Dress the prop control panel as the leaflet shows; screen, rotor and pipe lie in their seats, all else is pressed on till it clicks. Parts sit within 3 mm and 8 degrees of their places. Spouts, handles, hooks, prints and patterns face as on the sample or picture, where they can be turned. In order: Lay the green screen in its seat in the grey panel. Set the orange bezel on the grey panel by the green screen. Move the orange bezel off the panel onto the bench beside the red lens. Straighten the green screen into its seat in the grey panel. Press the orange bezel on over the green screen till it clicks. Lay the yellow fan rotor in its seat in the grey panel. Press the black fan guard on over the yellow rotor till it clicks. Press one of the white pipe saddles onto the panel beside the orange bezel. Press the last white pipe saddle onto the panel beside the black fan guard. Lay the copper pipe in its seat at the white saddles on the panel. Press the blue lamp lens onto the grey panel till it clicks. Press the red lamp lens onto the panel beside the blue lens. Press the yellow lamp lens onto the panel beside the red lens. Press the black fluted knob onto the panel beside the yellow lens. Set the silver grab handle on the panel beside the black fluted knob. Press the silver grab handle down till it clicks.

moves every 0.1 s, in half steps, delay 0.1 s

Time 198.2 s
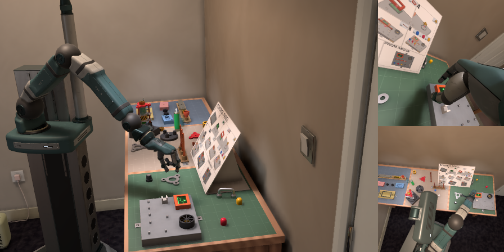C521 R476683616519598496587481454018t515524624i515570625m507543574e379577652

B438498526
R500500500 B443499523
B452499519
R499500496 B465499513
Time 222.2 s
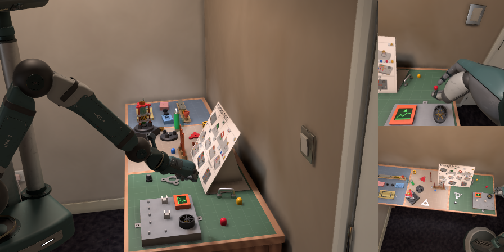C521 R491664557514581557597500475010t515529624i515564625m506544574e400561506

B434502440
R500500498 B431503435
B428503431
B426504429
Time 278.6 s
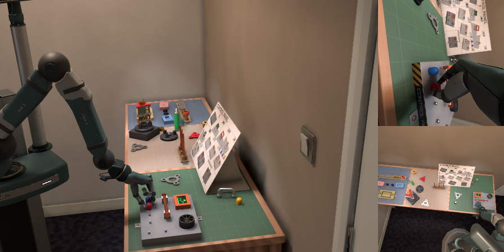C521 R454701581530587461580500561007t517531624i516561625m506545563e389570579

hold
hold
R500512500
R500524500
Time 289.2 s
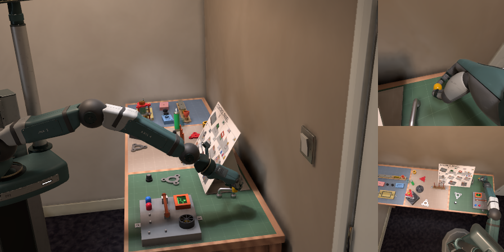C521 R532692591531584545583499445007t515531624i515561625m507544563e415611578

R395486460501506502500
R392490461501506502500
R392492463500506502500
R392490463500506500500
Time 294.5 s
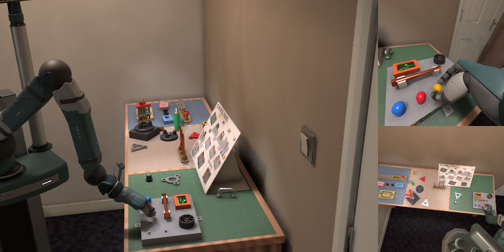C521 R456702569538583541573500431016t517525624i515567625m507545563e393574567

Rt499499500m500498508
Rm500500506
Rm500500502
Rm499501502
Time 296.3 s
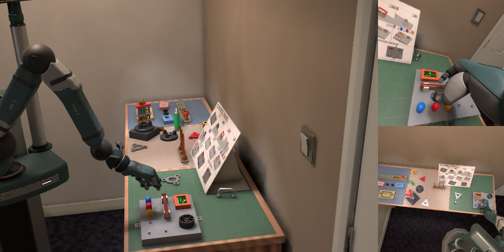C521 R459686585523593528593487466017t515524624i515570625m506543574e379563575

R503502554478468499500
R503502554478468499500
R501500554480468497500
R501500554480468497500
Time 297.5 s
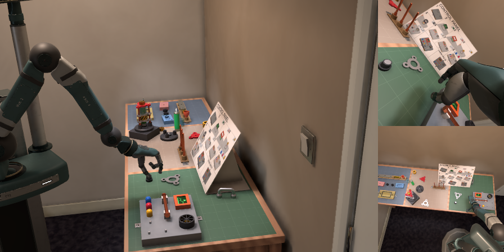C521 R458687615521598497590482540017t515524624i515570625m506543574e380564588

R489502555481468493500
R487502552481468493500
R487502552482468491500
R485502554482468491500
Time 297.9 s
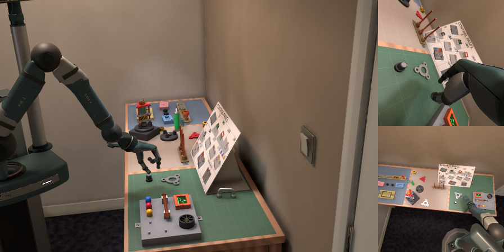C521 R456687626528595488577485562017t515524624i515570625m506543574e379565593

R483502553482468491500
R483502551480468491500
R481504551482468491500
R481504553482468491500
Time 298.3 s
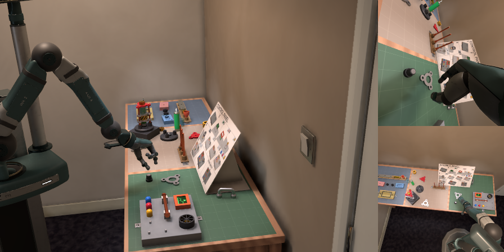C521 R453688636538591483559490580017t515524624i515570625m506543574e378566597

R479504552482468489500
R479508551482468489500
R482520541486474490500
R487536528491482494500
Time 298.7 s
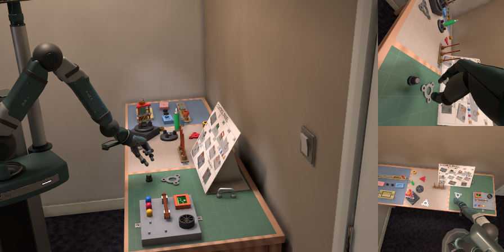C521 R450689646548585481539498592017t515524624i515570625m506543574e377567602

R492536515495492497500
R495522505498496500500
R498504501
hold
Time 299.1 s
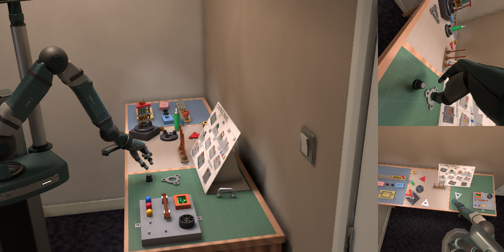C521 R448695648551584481534500594017t515524624i515570625m506543574e380571606

hold
hold
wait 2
R498522501
R496542501
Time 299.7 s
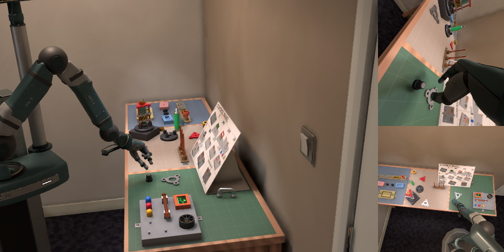C521 R448694648551584481534500594017t515524624i515570625m506543574e380571606

R496552501
R498548501
R498542500
R498534500
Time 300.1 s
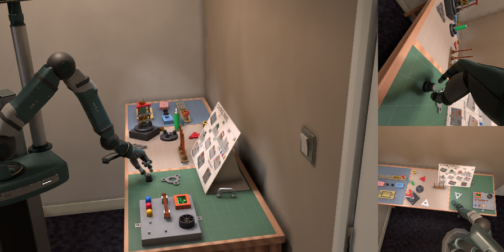C521 R448705648551584481534500594017t515524624i515570625m506543574e385577610

R500520500
hold
hold
hold
Rt500504500i500495500
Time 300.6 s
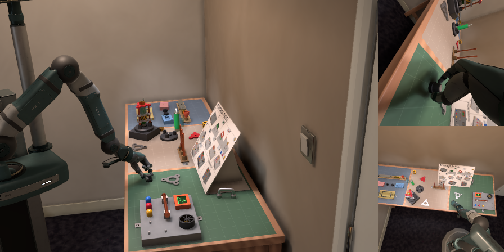C521 R448708648551584482534500594017t515524624i515570625m506543574e387580611

hold
hold
Rt500503500i500495500
Rt500503500i500495500
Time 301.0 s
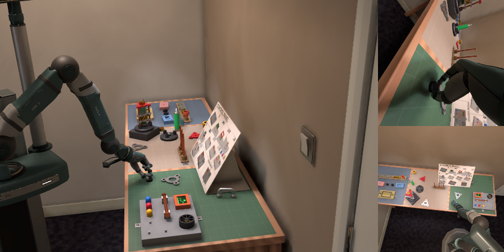C521 R448708648551584482534500594011t515528624i516565625m506543574e387580611

Ri500495500
Ri500497499
Rt501507498i501493497m500501498
Rt501512497i502488496m500500497
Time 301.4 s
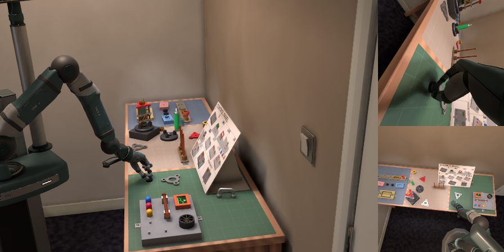C521 R448708648551584482534500594010t515528624i515563626m506543574e387580611

Rt501513496m500500497
Ri502488497m500500497
Rt501513497m500500497
Rt501512497m500500497
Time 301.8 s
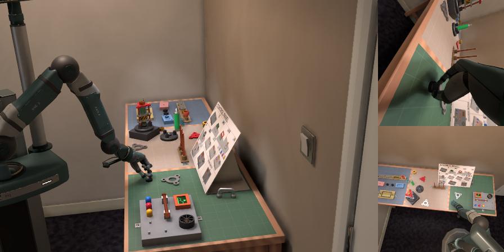C521 R448708648551584482534500594008t515530624i516562625m506544570e387580611

Rm500500497
hold
R498488500t502521493i503480492m500500497
R498464500t503531487i505470485m500500497
R504438493500502500500t504532487
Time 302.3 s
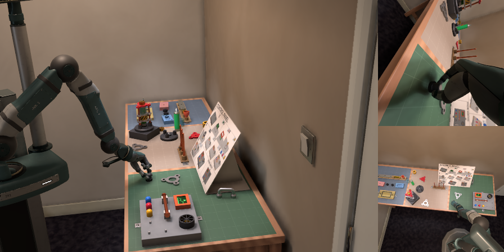C521 R448707648551584482534500594008t515530624i516561625m506544566e387579611

R509418480500504500500t504533486i506469485m500501498
R519422457500510500500
R530446429500516500500m500501499
R535470408500522500500
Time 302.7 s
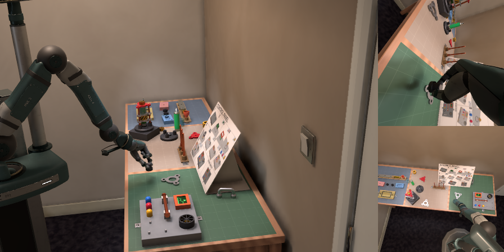C521 R450692643550584479538500592007t515530624i515561625m506545563e379570604

R538484398500524500500
R534490395500524500500
R529492392500524500500
R525492391500524500500
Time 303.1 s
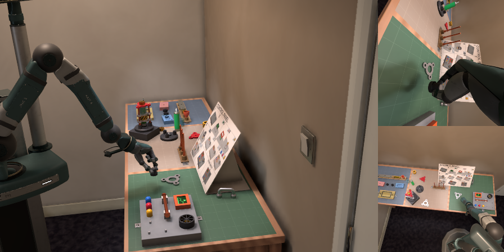C521 R457689623546584472553499585008t515530624i515561625m506545563e380566595

R521492390500524500500
R515492388498524500500
R511490387498524500500
R505490388500524500500
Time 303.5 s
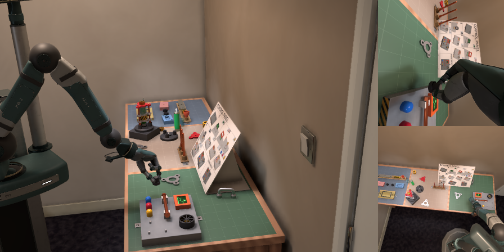C521 R461687601541584465566499575008t515530624i515561625m506545563e380564586

R501492389500524500500
R497492388500524500500
R493490387500524500500
R486492389500524500500
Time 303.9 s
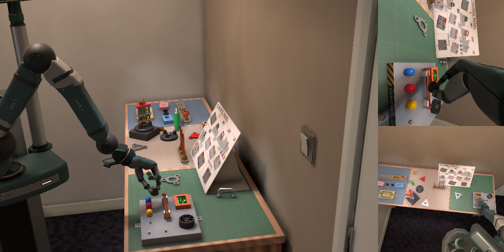C521 R461685579534584459578499562008t515530624i515561625m506545563e379563578

R483496393500524500500
R485510412500520500500
R489530446498512500500
R494534476
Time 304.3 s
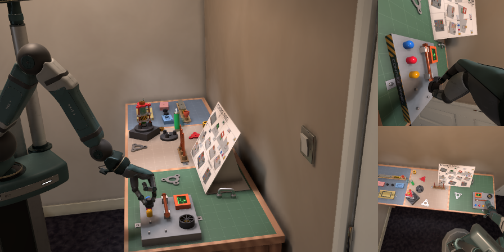C521 R457686560527585454587499550008t515530624i515561625m506545563e377562571

R498520491
hold
hold
R500500500
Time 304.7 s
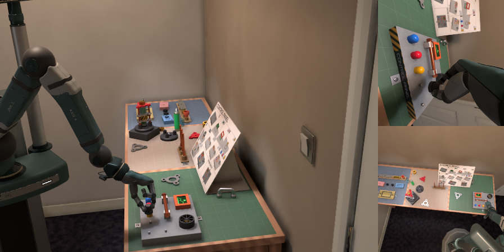C521 R457689558527584453587499549008t515530624i515561625m506545563e381564569

hold
hold
hold
R502520500502502500500
R504538499
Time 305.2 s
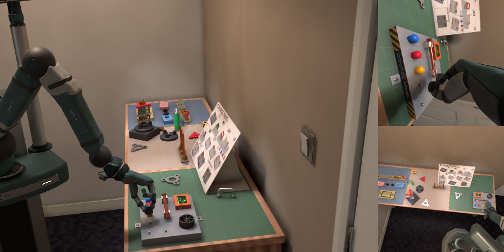C521 R457690558527584453587499549008t515530624i515561625m506545563e381564569

R504544499
R502536500
R500530502
R500526500
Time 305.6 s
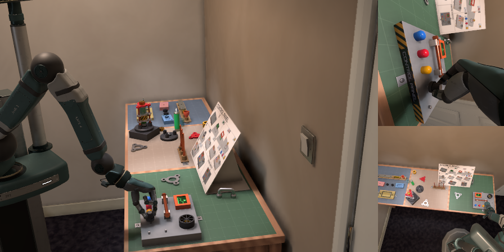C521 R458697558527585454587499548008t515530624i515561625m506545563e387569569

R500516500
R498506500
hold
hold
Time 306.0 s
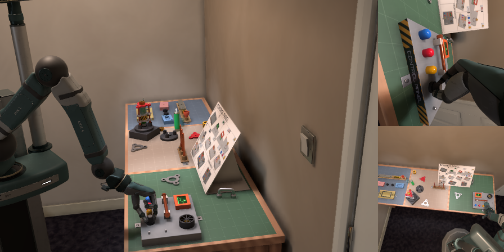C521 R458700558527584454587499549007t515531624i515561625m506545563e390571568

R500514500
R500524500
R498534500
R500540500
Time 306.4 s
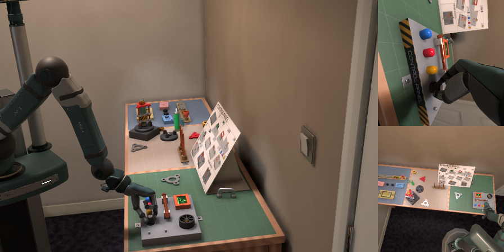C521 R458701558528584454587498549007t512531624i515561625m506545563e391572568

R500538500
hold
hold
R500524498
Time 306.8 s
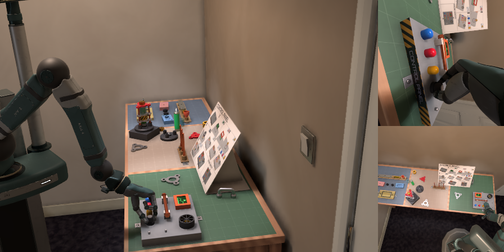C521 R458702558529584454587497548007t511531623i515561625m506545563e392573568

R500514498
R500504498
R500494498
hold
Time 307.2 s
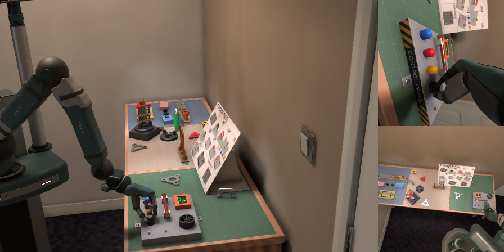C521 R458701558527584454587498548008t513530624i516561625m506545563e391572568

R498496500
hold
Rt505532486
Rt503525491i504476490
Rt501509498i501492498
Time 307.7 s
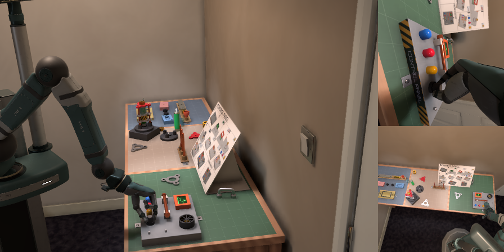C521 R458701558527585454587499549008t513530624i516561625m506545563e390572568

Rt500499500i499501500
R498500500t499497500i497503500
Rt499495499i498504499
Rt501494500i499507500m500498503
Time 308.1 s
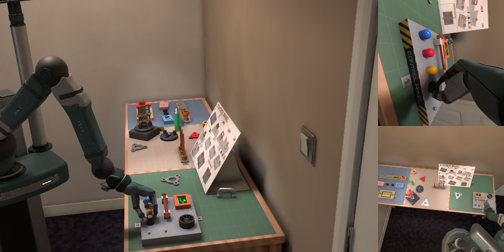C521 R458701558527585454587499549011t514528624i516563626m506545563e390571568

Rt501496500m500498507
Rm500501507
R500500500t501500500m500500506
Rm500500502
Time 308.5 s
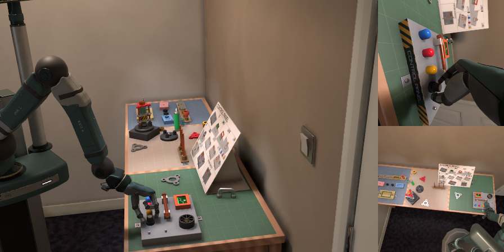C521 R458700558527585454587499548019t514523624i515570625m506543569e390571568

Rm500500502
Rm500500502
hold
Rm500500502
R500496500
R500476500
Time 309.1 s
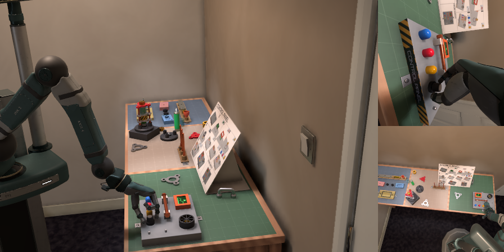C521 R458700558527585454587499548019t515523624i515570626m507543573e390571568

R500452502t500494501i500506500
R502430515504500501500t500482501i500518500
R510422535506498499500t500479500i500521500
R517440564512496501500
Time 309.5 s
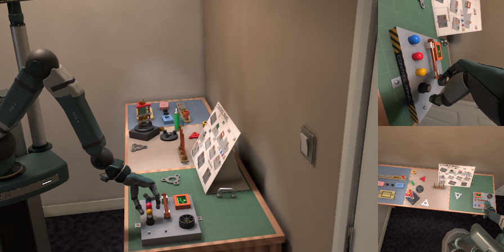C521 R458690560527585455587498549034t515513625i515581626m507544574e383566569

R522470586516496502500
R523490600518496502500
R517496607520496503500
R510496608520496503500
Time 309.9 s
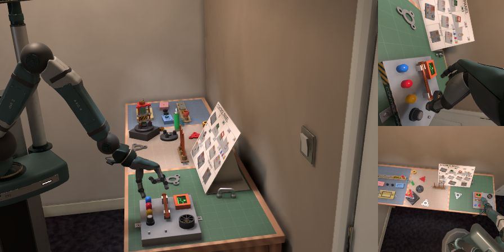C521 R462684578527590465586494551051t515501624i515592626m507544574e378562575

R506498609520496503500
R504498610518496502500
R499498611517494504500
R493496612517496506500
